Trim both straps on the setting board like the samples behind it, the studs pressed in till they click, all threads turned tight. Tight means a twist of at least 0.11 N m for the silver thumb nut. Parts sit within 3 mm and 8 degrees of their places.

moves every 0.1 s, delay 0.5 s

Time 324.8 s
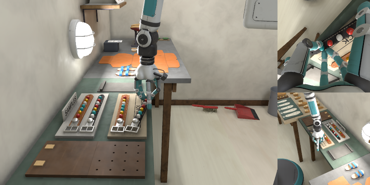C523 R508603478500600501403500524016t500483646i603467638m507514647r493514647l398467638e533443463

R489499501500491500500i497501501l501500500
R490499501500493500500
R494499501500495501500i497501501
R497499501500497501500l502501501
hold
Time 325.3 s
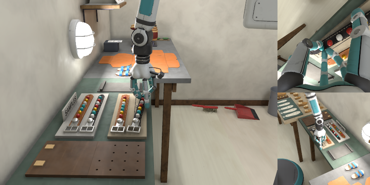C523 R503602479501600503401500513016t500483647i593470643m507514647r493513647l406470643e532443461

R500499500500499500500
Rl502501501
hold
hold
R500499500
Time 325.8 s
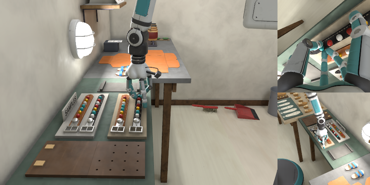C523 R499602479500600503400500503016t500483647i590471645m507514647r493513647l407470644e531444460

R499500500500499500500l502500500
R499501501499499500500
R501502501
R501502501499500500500
R501502500499499501500
R501501500499500501500
R501501501499500500500
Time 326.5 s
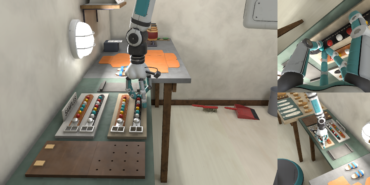C523 R498602479500600503400500502016t500483647i590471645m507514647r493513647l410471645e531444460

R501501501499500500500
hold
hold
Rt500515492
Rt500508494i505498497m498494495r502494495l494498497
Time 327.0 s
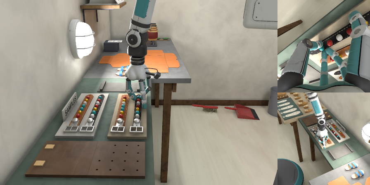C523 R498603479500600501400500502015t500483647i590471645m507514647r493513647l411471645e531446461

R501499500t500494499i513496492m506505499r494505499l485495492
Rt500485500i520494487m512512500r488512500l481494488
Rt500483501i515495490m513514501r487514501l484495489
Rt500488501i510497493m509511501r491511501l489496491
Rt500496500i506498495l493498494
Rm501501500
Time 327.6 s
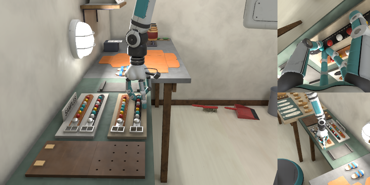C523 R498604480500600500400500502016t500483646i592470644m507514646r493514646l409470644e531446462

hold
hold
hold
hold
hold
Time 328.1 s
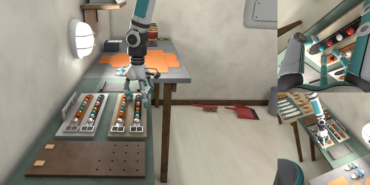C523 R498604480500600500400500502051t500467647i612464630m519527646r480527646l388464630e531446462

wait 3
R501497500
R501494500
R501491500
R501488500
R501484500
R502478498
R502474495
R502473490
R503474484
